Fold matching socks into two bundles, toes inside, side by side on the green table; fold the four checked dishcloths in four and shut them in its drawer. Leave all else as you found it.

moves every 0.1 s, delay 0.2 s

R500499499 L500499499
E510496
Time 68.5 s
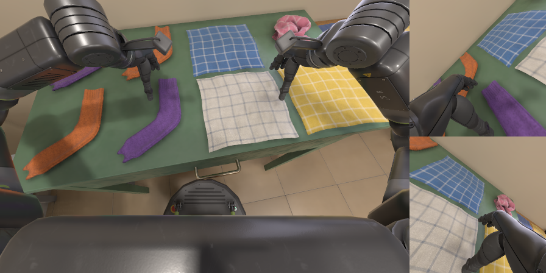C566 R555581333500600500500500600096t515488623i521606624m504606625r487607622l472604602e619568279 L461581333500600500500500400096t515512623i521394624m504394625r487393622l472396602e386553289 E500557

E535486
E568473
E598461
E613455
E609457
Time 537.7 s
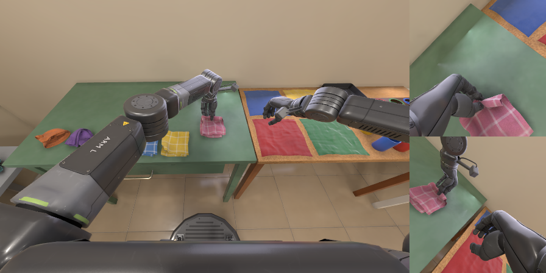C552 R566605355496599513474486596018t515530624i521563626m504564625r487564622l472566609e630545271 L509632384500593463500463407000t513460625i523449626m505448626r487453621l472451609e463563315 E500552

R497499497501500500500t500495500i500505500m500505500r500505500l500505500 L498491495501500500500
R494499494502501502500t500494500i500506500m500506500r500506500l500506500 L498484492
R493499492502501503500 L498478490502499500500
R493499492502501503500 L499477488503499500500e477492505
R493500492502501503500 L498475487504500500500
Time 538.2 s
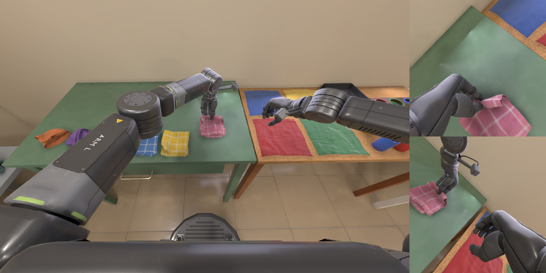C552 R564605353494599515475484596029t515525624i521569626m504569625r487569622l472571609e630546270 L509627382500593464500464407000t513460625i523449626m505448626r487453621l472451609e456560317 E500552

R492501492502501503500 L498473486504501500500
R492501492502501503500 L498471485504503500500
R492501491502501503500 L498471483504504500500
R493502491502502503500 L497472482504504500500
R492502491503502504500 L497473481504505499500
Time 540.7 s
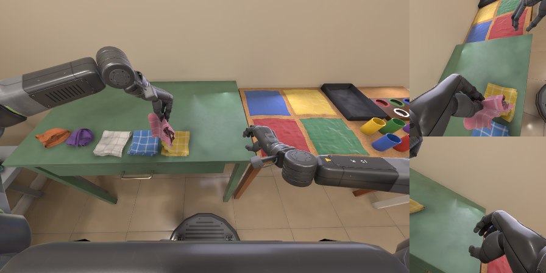C552 R541613332475588541496457590030t515525624i521569626m504570625r487570622l472572609e628563273 L459593344488599488432483428000t513460625i523450626m505448626r487453621l472452609e381547290 E500552

R491502494502501501500 L475499491500508500500
R492503494 L477499491499507500500
R492502495502501500500 L478499493500507500500
R494502495 L481499494500506500500
R496501497 L488499496
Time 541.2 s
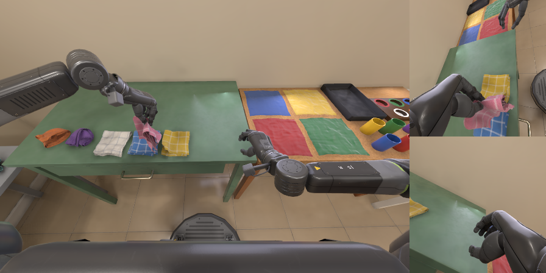C552 R537615330474586544499454589030t515525624i521569626m504570625r487570622l472572609e625568277 L447593340487599489422483439000t513460625i523450626m505448626r487453621l472452609e374548280 E500552

hold
L500499500500501501500
L501499500
hold
hold
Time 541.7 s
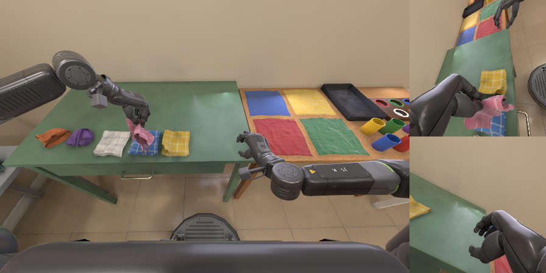C552 R535616329475585545499453588030t515525624i521569626m504570625r487570622l472572609e625569278 L442593339486598490419483443000t513460625i523450626m505447626r487453621l472452609e373548278 E500552

hold
R501500500 L502500500
hold
hold
hold
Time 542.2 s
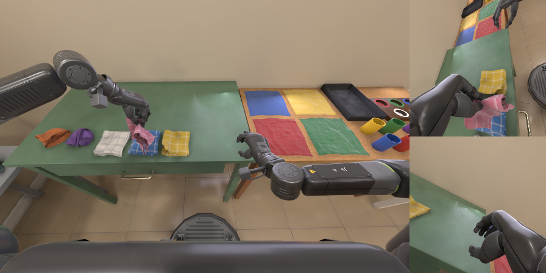C552 R535616329475585545499453588030t515525624i521569626m504570625r487570622l472572609e625569278 L443593339486598490419483443000t513460625i523450626m505447626r487453621l472452609e373548279 E500552

hold
hold
hold
hold
hold
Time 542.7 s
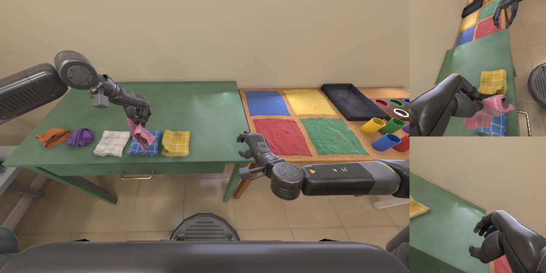C552 R535616329475585545499453588030t515525624i521569626m504570625r487570622l472572609e625569278 L443594339486598490420483443000t513460625i523450626m505447626r487453621l472452609e373548278 E500552

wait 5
B499503500
B497511500
B494520500
B491528500
B488536500
B486544500
